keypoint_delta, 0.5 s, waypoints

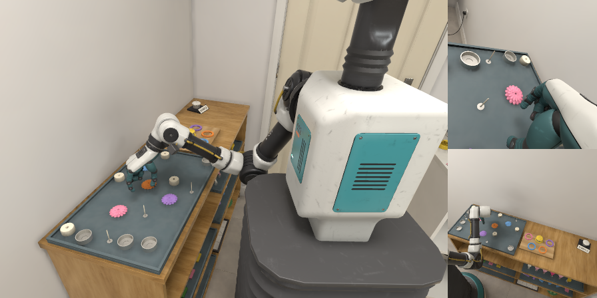R -250 561 669, -1 100 -1, -88 -2 -48, 32, tips 15 14 124, 15 79 126, 6 43 74, -10 40 66, -22 39 60. Base. Camera 650, 2 52 85, 100 -4 0

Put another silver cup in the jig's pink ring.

R489502327476500515525500480t500500500i500500500m500500500r500500500l500500500
